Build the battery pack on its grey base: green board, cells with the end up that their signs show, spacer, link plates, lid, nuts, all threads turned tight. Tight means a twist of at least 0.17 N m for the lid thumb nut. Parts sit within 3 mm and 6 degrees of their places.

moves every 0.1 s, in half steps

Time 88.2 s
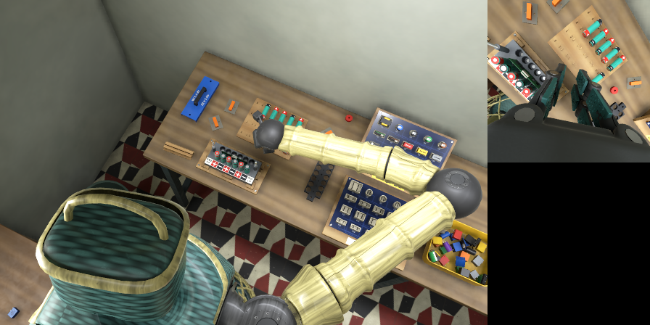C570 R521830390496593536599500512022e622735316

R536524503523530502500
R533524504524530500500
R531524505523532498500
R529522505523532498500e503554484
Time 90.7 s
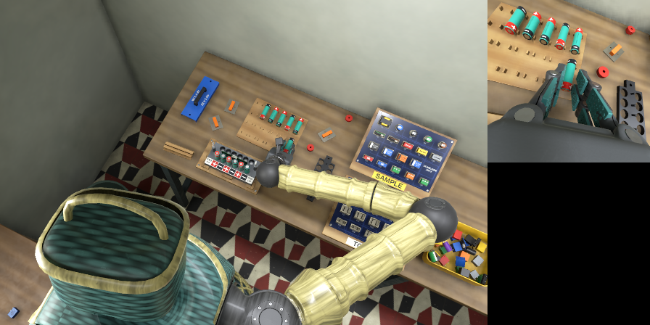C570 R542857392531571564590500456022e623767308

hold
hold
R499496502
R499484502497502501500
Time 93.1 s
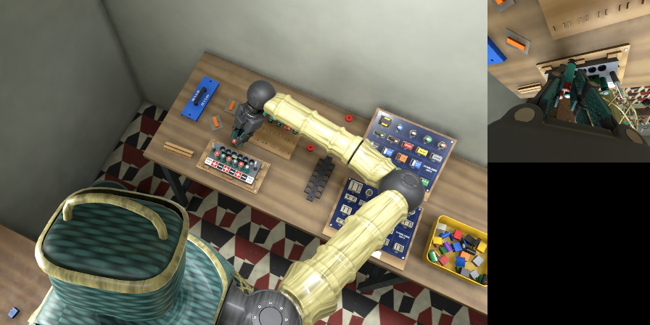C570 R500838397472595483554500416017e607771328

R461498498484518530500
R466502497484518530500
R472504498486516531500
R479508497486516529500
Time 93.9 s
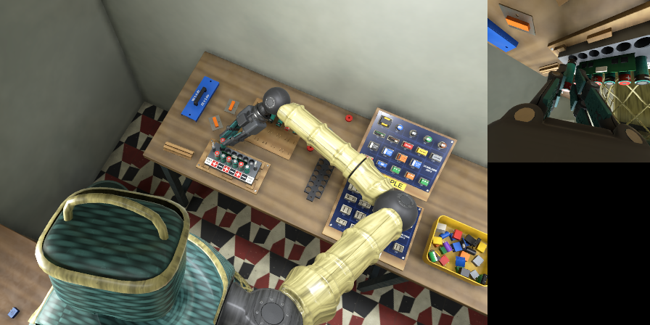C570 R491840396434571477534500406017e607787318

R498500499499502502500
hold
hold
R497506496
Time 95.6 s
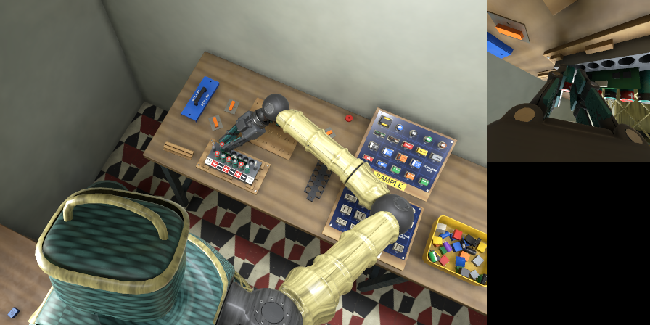C570 R490848395433571477533501406022e606791317

hold
hold
R501496503
R505488503499498497500
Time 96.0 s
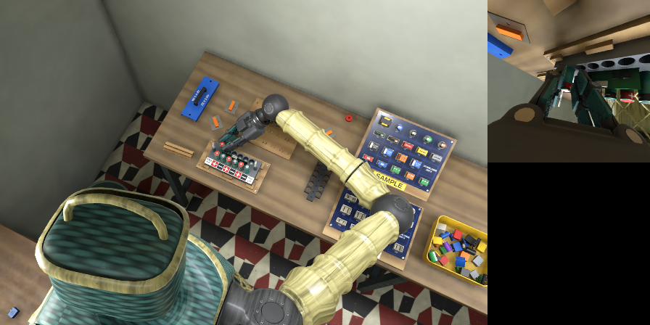C570 R491847395434571477533501406022e606791317

R511480505502496492500
R512480508508492484500
R511486510511488476500e495464531
R511492510512484470500e489462537
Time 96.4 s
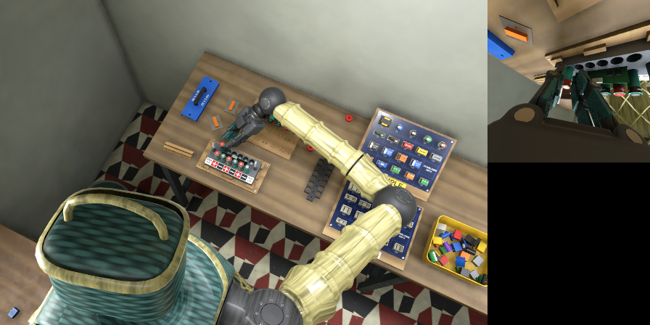C570 R493844397445581477540501408022e606785321

R516492514513484468500
R522492519514484469500
R527494523516482470500
R530496525518482471500
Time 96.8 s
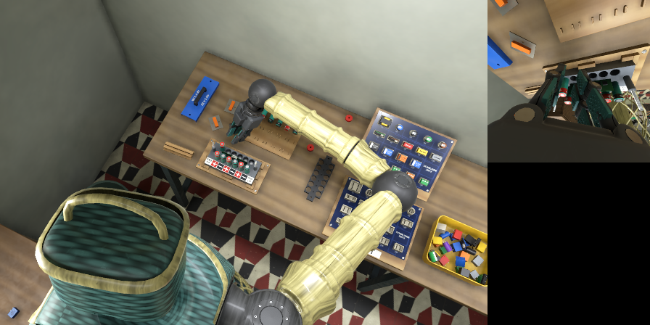C570 R498843401468593482552501414022e604776329

R529496527518484471500
R531498528518484471500
R533500529519484474500
R537500530519484474500e495472515
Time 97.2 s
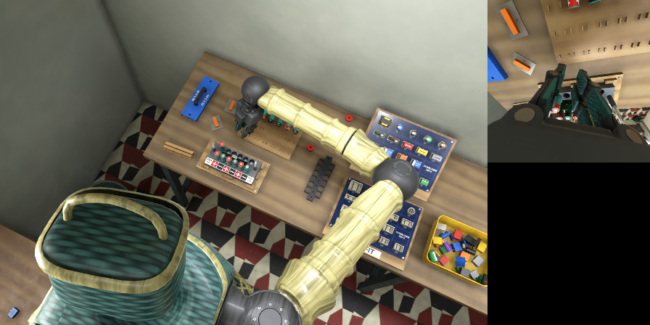C570 R506843407489599492562501421022e602767334

R537502530521484474500e497476512
R537504530523484473500e498476510
R537504530523484473500
R537504530523484475500
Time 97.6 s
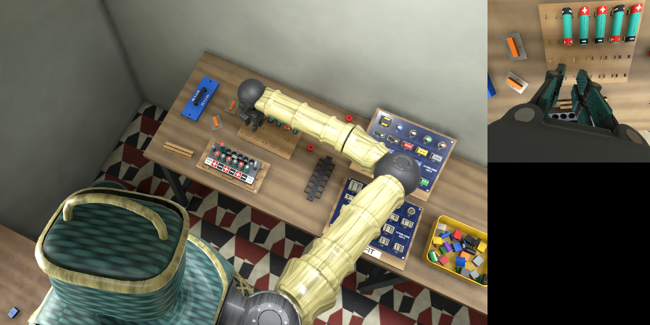C570 R514843414508599509571500429022e602762336

R535504529524484478500
R534508527525484479500
R532510526526484477500
R529508522526484477500
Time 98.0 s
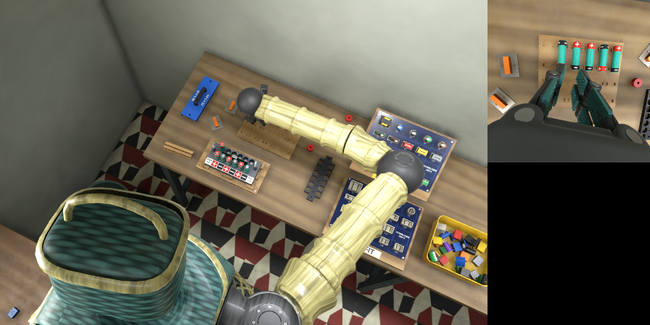C570 R521845420522593529579500439022e603758336

R526508521527482480500
R523510517528482482500
R520512514528484482500
R515512509528484482500e508516488
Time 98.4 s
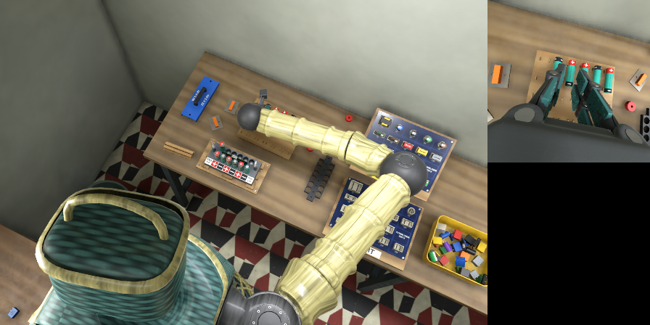C570 R526847423529583547585500448022e604757335

R510512507527486484500
R504510502523488489500
R500506500515492492500
R500502500508496497500
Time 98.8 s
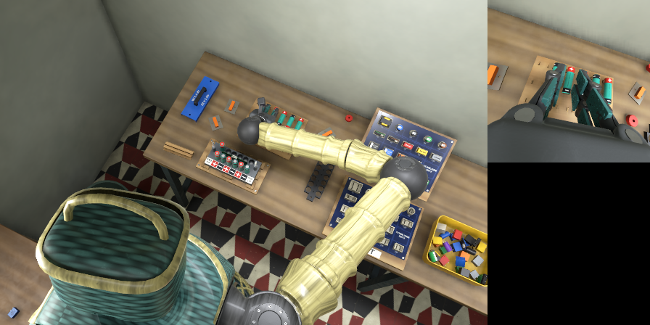C570 R527849424531571563590500456022e605761333

hold
hold
hold
R504514497
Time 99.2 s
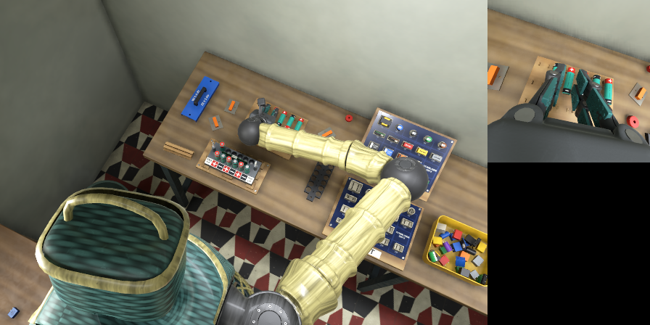C570 R527849424531571564590500456022e606761333

R509526495
R509530495
R504524497
R500520500
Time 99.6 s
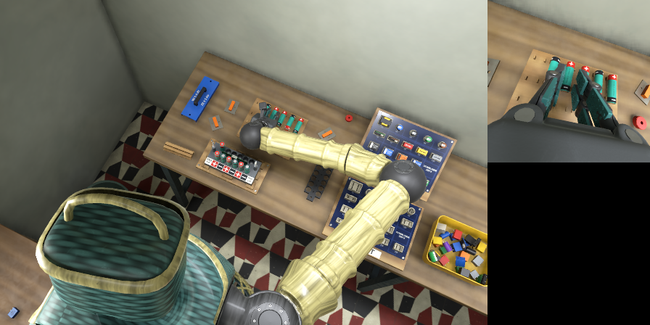C570 R529855423531571564590500456022e605764332

R500518500
hold
R498502499
hold
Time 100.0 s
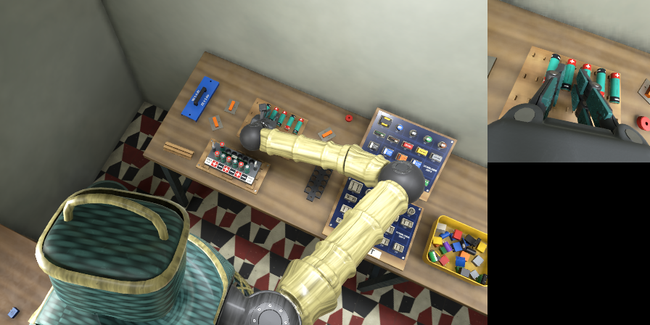C570 R529857423531571564590500456022e605765332

R497500501500502500478
hold
R500500500500500500500
R500500500
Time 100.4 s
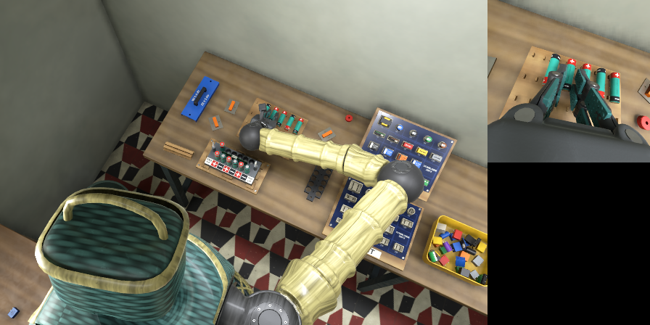C570 R529857423531571563590500455017e605765332

R500492500498500499500
R499478502497502501500
R497470501491506505500
R496474500482510509500
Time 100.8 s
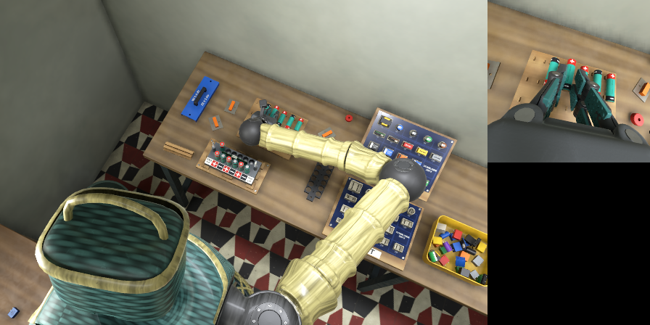C570 R528853424531574559588500453017e605763332

R490478498474514514500
R486478496472516518500
R482476492472516518500
R480476486472516518500
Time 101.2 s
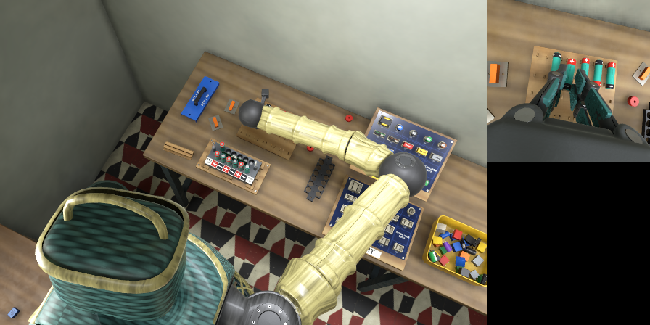C570 R525848422527588539582500443017e604759335

R476476480471516520500
R473478477473516520500
R472478476475516521500
R469478472475516521500
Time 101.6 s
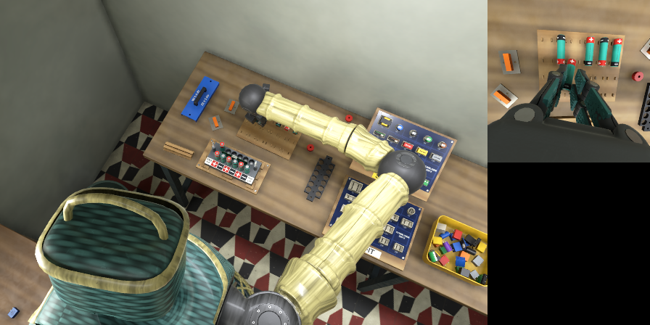C570 R519843417515597518575500434017e603757336

R468478470474518523500e499514497
R467482467476518524500
R467484467477518525500
R466484464477516525500
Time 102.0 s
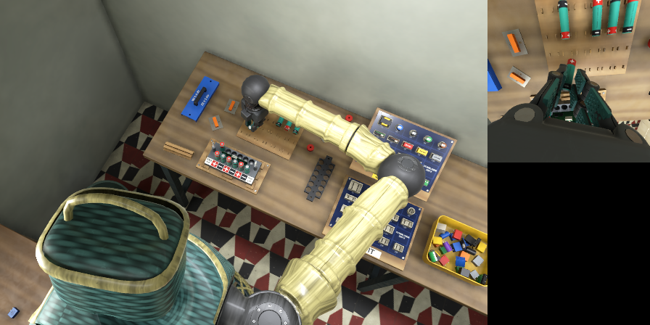C570 R513840411501600502567500425017e604760335

R466486464477516527500
R466490464478516527500
R467490467480516528500
R470494466480516528500e513538473
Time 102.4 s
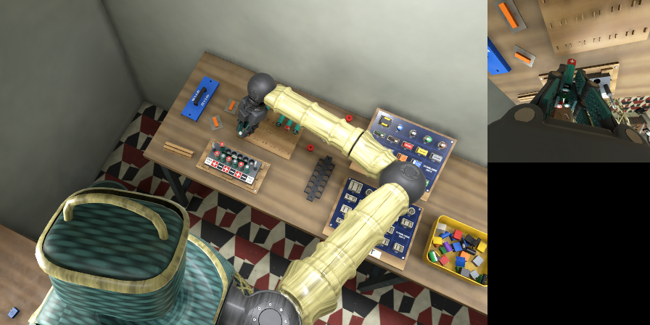C570 R505837404481597487558500418017e606765331

R471498467482518529500e513544468
R472502469482518529500
R475502473484516530500
R478506476484516530500
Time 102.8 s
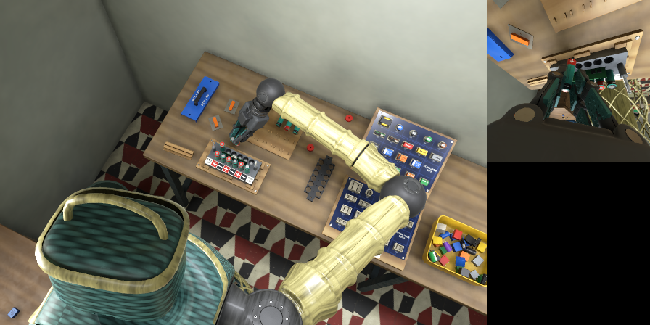C570 R499837396456587478545500411017e608774324

R483510479486516531500
R486516482486516529500
R490516489490514526500
R494512493493512521500
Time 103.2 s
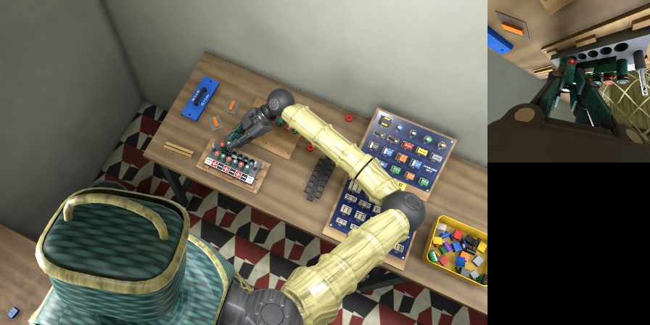C570 R496840393437574476535500406017e610783316

R497508496496508514500
hold
R498500499500500500500
hold
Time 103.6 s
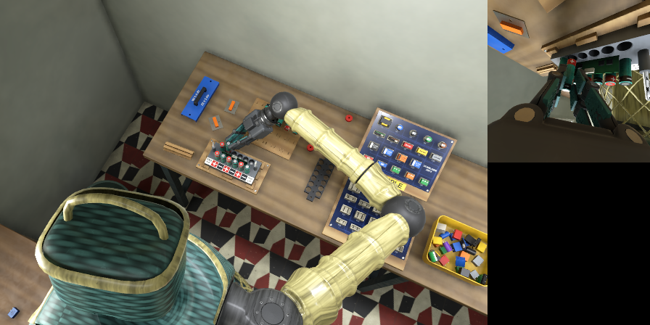C570 R496840393433571477533500406017e611785314

hold
R498506499
R496514500e493514501
R496518500
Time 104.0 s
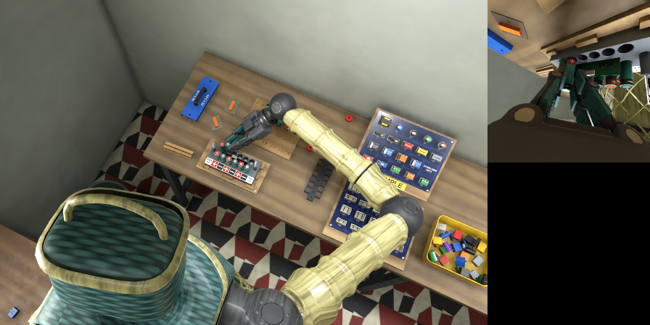C570 R496842393433571477533500406017e610787314

R498520499498500499500
R500522500
R498526499
R498518499
